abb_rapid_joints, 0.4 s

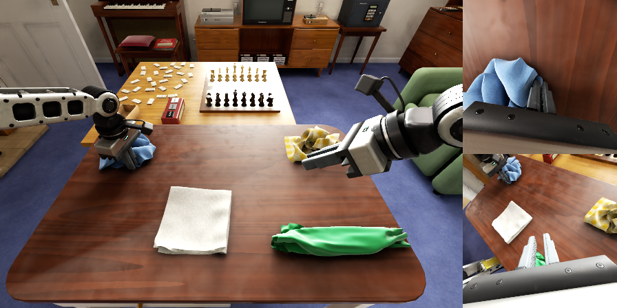R joints 77 75 -81 131 88 -48 7, 394 -156 979, 34 57 -74, 77 -62 -13, 15. L joints 89 40 -116 69 99 -65 -75, 531 292 814, 0 -1 -100, -97 22 0, 2. Torso joints 403. Base. Head 0 46. Camera 121 0 1277, 70 0 -72, 0 -100 0
T_ROB_R: MoveAbsJ [77.4,74.5,-81.2,131.1,87.9,-47.8,7.1], vmax, fine, tool0;
T_ROB_R: g_MoveTo 15.3;
T_ROB_L: MoveAbsJ [88.6,39.7,-115.6,69.3,99.3,-64.9,-75.2], vmax, fine, tool0;
T_ROB_L: g_MoveTo 2.2;
Set_torso [402.6];
Set_base [0.0,0.0,0.0];
Set_head [0.0,45.8];

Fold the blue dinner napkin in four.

T_ROB_L: MoveAbsJ [93.3,41.3,-116.1,72.8,100.2,-67.6,-73.3], vmax, fine, tool0;
T_ROB_L: g_MoveTo 4.0;
Set_base [-0.1,0.0,0.0];
